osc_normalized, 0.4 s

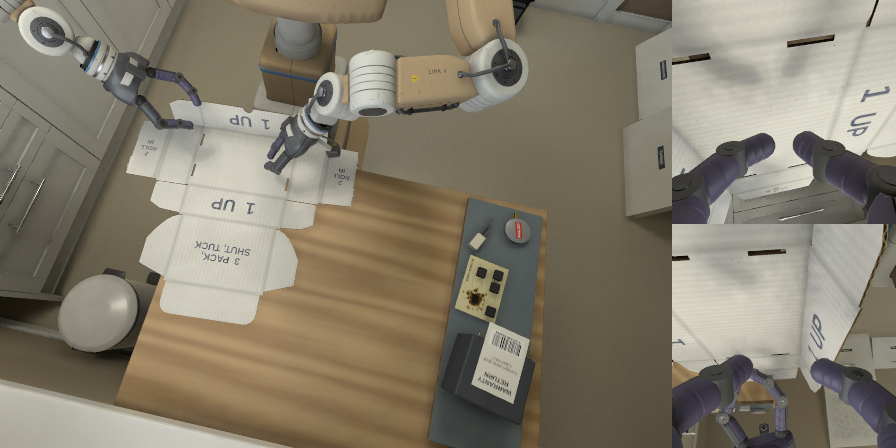R 351 -135 933, -6 67 -74, -100 0 9, 36, tips 0 -28 146, 0 25 146. L 397 40 887, 19 -56 -81, 98 7 18, 11, tips 0 14 146, 0 -13 147. Base. Camera 703 215 1547, -28 -2 -96, -21 98 5

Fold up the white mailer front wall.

[-0.332, 0.250, -0.062, 0.001, -0.136, 0.092, 0.37, 0.000, 0.000, 0.000, 0.000, 0.000, 0.000, 0.000, 0.002, 0.000, 0.000, 0.000, 0.000, 0.82, 0.000, 0.000, 0.000, 0.000, 0.000, 0.000, 0.000, 0.000, 0.000]
